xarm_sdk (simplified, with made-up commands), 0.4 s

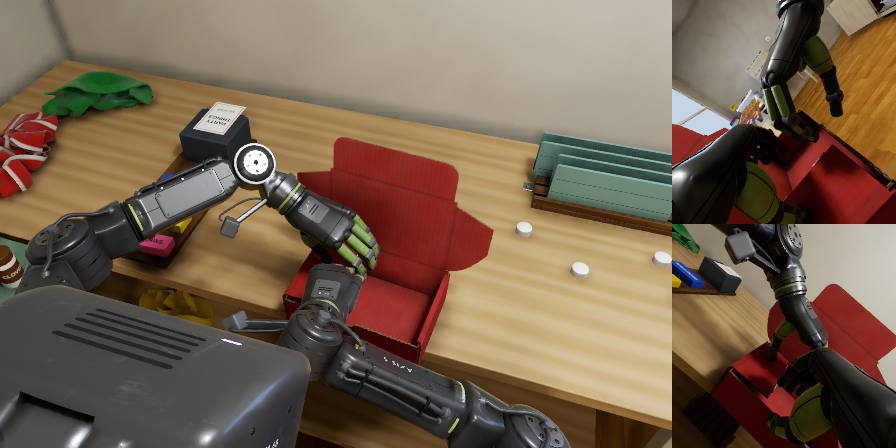R 450 63 909, 35 7 -94, 92 19 35, 35, tips 15 22 124, 21 72 126, 4 72 125, -12 72 121, -28 75 109. L 539 69 905, 13 -34 -93, 25 92 -30, 65, tips 14 -6 124, 21 -86 125, 4 -86 125, -13 -87 122, -27 -89 109. Base. Camera -30 -163 1618, 65 28 -71, 38 -93 -2
right.set_servo_cartesian([450.1, 63.1, 909.4, 159.3, 0.4, 101.8])
right.set_gripper_position(307)
right.move_thumb(14.6, 21.9, 124.4)
right.move_index(20.7, 71.5, 125.8)
right.move_middle(3.8, 71.7, 125.5)
right.move_ring(-12.5, 72.4, 121.4)
right.move_little(-28.0, 74.5, 109.3)
left.set_servo_cartesian([538.9, 68.8, 904.8, -162.0, 12.0, 168.6])
left.set_gripper_position(572)
left.move_thumb(13.9, -6.4, 124.3)
left.move_index(21.0, -85.9, 125.0)
left.move_middle(3.9, -86.3, 125.1)
left.move_ring(-12.7, -86.7, 121.6)
left.move_little(-27.1, -89.2, 109.0)
base.move(0.0, 0.0, 0.0)

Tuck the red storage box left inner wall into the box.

right.set_servo_cartesian([463.6, 99.7, 875.9, 146.5, 0.0, 99.8])
right.set_gripper_position(312)
right.move_thumb(14.5, 21.8, 124.8)
right.move_index(20.6, 71.7, 125.8)
right.move_middle(3.8, 71.9, 125.5)
right.move_ring(-12.5, 71.9, 121.4)
right.move_little(-27.9, 75.0, 109.3)
left.set_servo_cartesian([539.1, 69.0, 904.1, -161.9, 11.9, 168.7])
left.set_gripper_position(576)
left.move_thumb(16.9, -6.5, 124.3)
left.move_index(20.9, -85.9, 125.0)
left.move_middle(3.9, -86.4, 125.1)
left.move_ring(-12.7, -86.9, 121.6)
left.move_little(-27.0, -88.5, 108.9)
